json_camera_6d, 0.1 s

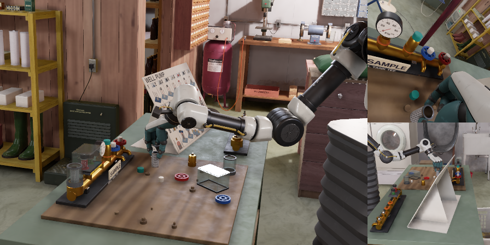R -90 98 1490, -5 96 28, -73 -23 64, 8, tips 15 31 124, 15 63 125, 7 44 70, -10 40 62, -21 39 56. Base. Camera 1482, 4 -96 -28
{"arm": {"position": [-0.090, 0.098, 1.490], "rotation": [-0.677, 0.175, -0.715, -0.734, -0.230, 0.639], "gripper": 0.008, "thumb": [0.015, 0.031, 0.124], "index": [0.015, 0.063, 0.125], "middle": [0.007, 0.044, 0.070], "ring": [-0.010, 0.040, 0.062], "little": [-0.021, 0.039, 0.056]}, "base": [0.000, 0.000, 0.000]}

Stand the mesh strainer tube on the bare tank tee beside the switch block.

{"arm": {"position": [-0.084, 0.055, 1.487], "rotation": [-0.651, 0.183, -0.737, -0.758, -0.222, 0.614], "gripper": 0.000, "thumb": [0.016, 0.045, 0.120], "index": [0.017, 0.051, 0.121], "middle": [0.007, 0.044, 0.067], "ring": [-0.010, 0.041, 0.059], "little": [-0.020, 0.039, 0.055]}, "base": [0.000, 0.000, 0.000]}
